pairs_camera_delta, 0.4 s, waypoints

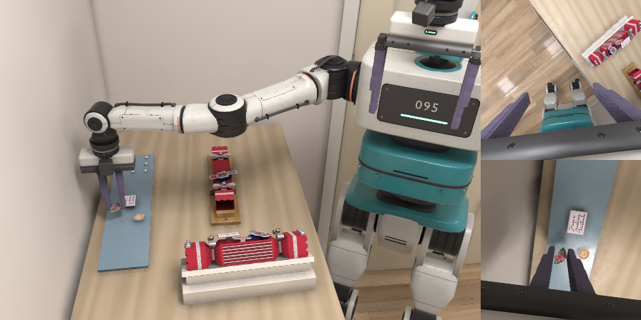R -329 116 1266, 0 84 55, 99 -6 10, 25. L 305 -84 842, 0 83 55, -91 -23 35, 128. Base. Camera 856, 0 -83 -55

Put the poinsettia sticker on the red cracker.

R: position x=+69 y=-58 z=+13 rotation rx=+0.2 ry=+0.3 rz=+0.1 grip=-5 | L: position x=+0 y=+0 z=+0
